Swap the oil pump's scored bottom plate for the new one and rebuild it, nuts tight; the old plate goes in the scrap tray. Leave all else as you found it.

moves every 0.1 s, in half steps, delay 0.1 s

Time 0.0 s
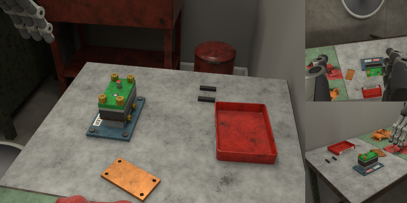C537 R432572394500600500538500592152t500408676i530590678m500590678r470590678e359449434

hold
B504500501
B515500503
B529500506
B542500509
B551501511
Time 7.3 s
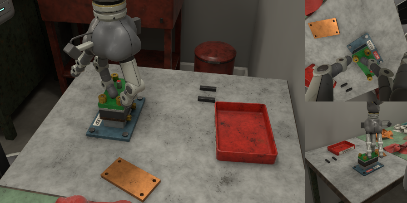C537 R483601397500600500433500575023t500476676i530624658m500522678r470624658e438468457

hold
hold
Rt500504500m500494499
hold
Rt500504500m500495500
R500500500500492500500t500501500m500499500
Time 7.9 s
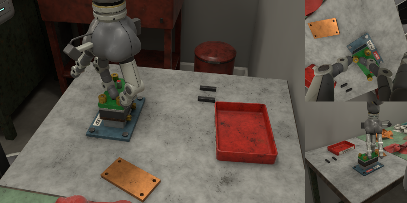C537 R483601397500600500433500575015t500479676i530624658m500517678r470624658e438468457

R500500500500452500500t500504498i500499501m500493497r500499501
R500500500500410500500t500508497i500495504m500486494r500495504
R500498498500392500500t500510496i500491508m500484493r500491508
R500498498500388500500
R500498498500388500500t500510496i500492506r500492506
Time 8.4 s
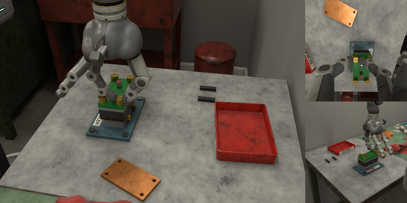C537 R483601396500600500400500504011t500480675i530617664m500515677r470617664e434462447

R500498500500388500500i500492506r500492506
R500498500500388500500i500492505m500485494r500492505
R500498500502390500500t500509497i500494504r500494504
R500500500502390500500
R500498500500388500500i500495503r500495503
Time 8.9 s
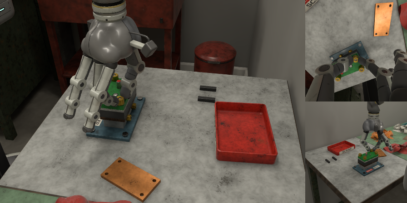C537 R483601396500600500441500419011t500481675i530607671m500515677r470607671e430459437

R500498500500388500500i500497502r500497502
R500500500500388500500
R500500500500388500500
R500498502500390500500
R498500502500390500500
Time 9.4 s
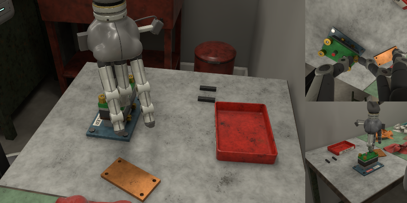C537 R483601396500600500545500411011t500481675i530604673m500515677r470604673e426457427

R498500500500396500500t500507498m500488496
R498498500500436502500t500502499m500496498
R498498500500488502500t500499500m500501500
R500496500500548500500t500497500m500501500
R500494500500592500500t500497500m500502500
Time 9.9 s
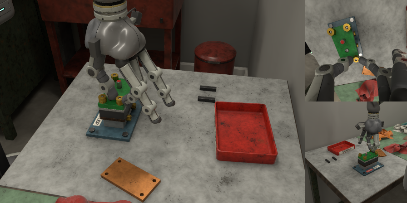C537 R483601396500600500584500446014t500480675i530604673m500517678r470604673e424457421

R500494500500610500500
R500498500500612500500t500499500m500501499
R498500500500612500500i500507495m500502500r500507495
R500500500500612500500t500499500i500511493m500502500r500511493
R500500500500612500500t500498501i500515489m500502501r500515489
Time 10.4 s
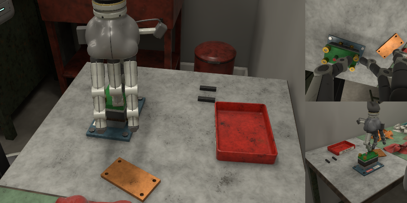C537 R483600396500600500494500400018t500478675i530607671m500520677r470607671e427457430

R500500500500612500500i500512491m500502501r500512491
R498500500498612500500i500510492r500510492
R498502500498610500500m500501500
R500506502500610500500i500503497r500503497
R500506500500612500500i500502498r500502498
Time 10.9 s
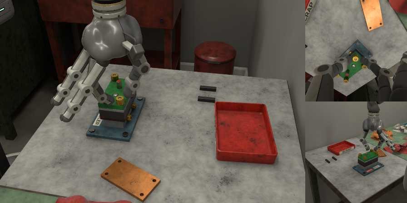C537 R483600396500600500409500459022t500476676i530623659m500522678r470623659e431459440

R500504500498612500500i500502498r500502498
R500502502500610500500t500504500m500496500
R499504504500610500500t500505500m500497501e518522543
R498504502500604500500t500502500m500501501
R500500500500564500500t500504499i500502498m500496499r500502498
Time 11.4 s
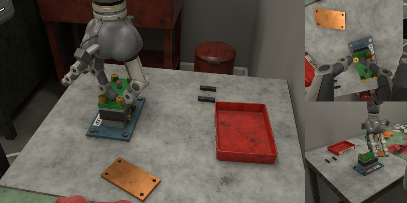C537 R483601397500600500421500561015t500479676i530622659m500518678r470622659e436465453

R500500498500512500500t500507497i500499501m500490496r500499501
R498500498500452500500t500511495i500495504m500483493r500495504
R498500498500408500500t500511496i500492506r500492506
R498498498500390500500t500511496i500491507r500491507
R500498498500388500500i500492506r500492506
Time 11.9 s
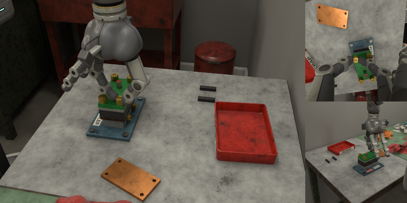C537 R483601397500600500407500536011t500480675i530615665m500515677r470615665e436465452

R500500498500388500500i500492505r500492505
R500498500500388500500i500496503r500496503
R500498500500388500500i500496502r500496502
R500498500500388500500i500496502r500496502
R500498500500388500500i500498501r500499500
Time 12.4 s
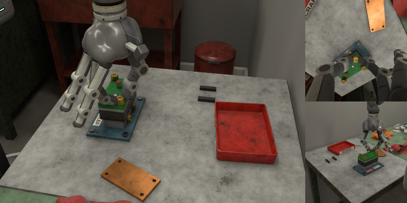C537 R483601396500600500425500433011t500481675i530606671m500515677r470606672e431460439

R500498500500390500500i500496502
R500500500500388500500
R500500500502388500500
R500498500502390500500i500496502
R500498500500388500500
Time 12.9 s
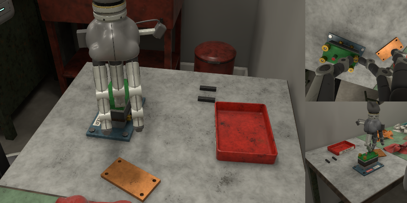C537 R483601396500600500524500403011t500481675i530601674m500516677r470601675e427457429

R500500500500388500500
R500500500500396500500t500508498i500498501m500489496r500506497
R500498500500438500500t500502499i500501500m500496499r500502499
R498496500500488500500t500499500m500501500r500499501
R500496500500546500500t500498500i500501499m500502500
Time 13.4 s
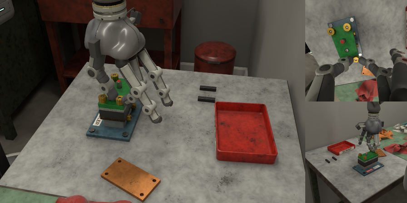C537 R483601396500600500588500452013t500480675i530599675m500517678r470604673e424456421

R500494500500592500500t500497500m500502500
R500496500500610500500
R500498500500614500500i500508496m500502500r500506496
R498500500500612500500t500498500i500515491m500502500r500512492
R498500500500612500500i500516490m500502500r500515489
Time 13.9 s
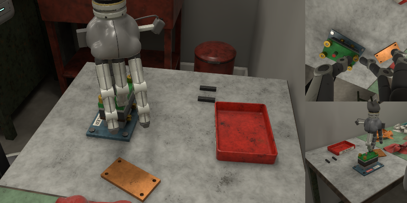C537 R483600396500600500516500401019t500477676i530604672m500520678r470604673e426457428

R500500500500612500500i500513490m500502500r500515488
R500500500500610500500i500511491r500511491
R500500500500610500500r500508493
R500502502500612500500i500505496
R500506502500612500500i500503498r500503498
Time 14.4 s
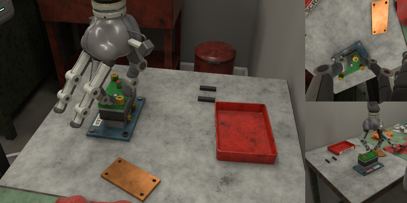C537 R483600396500600500414500450022t500476676i530623658m500522678r470623658e431459440

R500506500500612500500
R500504500500610500500e517518539
R498502502500610500500t500504500m500497500
R498502502500612500500m500498501
R498502502500604500500t500504500m500498501
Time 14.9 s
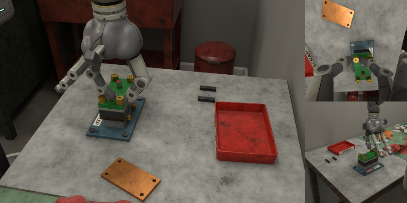C537 R483601396500600500410500544018t500478676i530623658m500519677r470625657e435463449

R500502500500562500500t500501500m500499500
R500502498500520500500t500505498i500499501m500492497r500497502
R498500498t500509496i500495504m500486494r500493506
Rt500510496i500491507m500484494r500493506
Rt500511496i500492507r500492506
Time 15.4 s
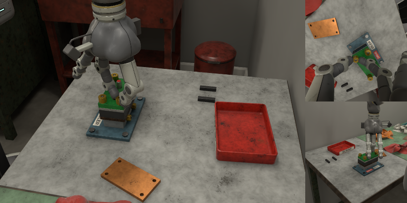C537 R483601397501600500434500575013t500480675i530620662m500516677r470620661e438467456

Ri500492506r500492506
Ri500492505r500492506
Ri500492505m500485494r500492505
R500500500500474502500i500492505r500492505
R500500500500428502500i500492505r500493504
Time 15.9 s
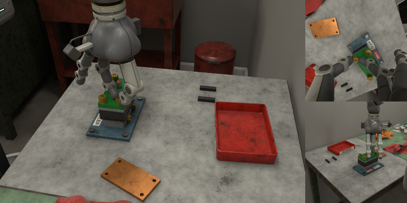C537 R483601397500600500432500573012t500481675i530607670m500516677r470608670e438467456

R498500500500396500500r500493504
R498500500500388498500
R500500500500388500500r500495502
R500500498500388500500
R500500500500388500500r500496501
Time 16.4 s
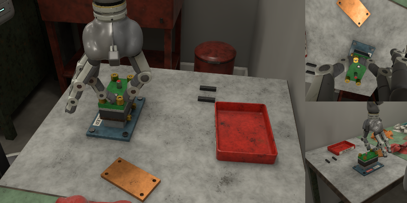C537 R483601396500600500402500482012t500481675i530600675m500516677r470599675e433462445

R500500500500388500500r500496502
R500500500500388500500
R500500500500390500500
R500500500500390500500
R500500500500388500500
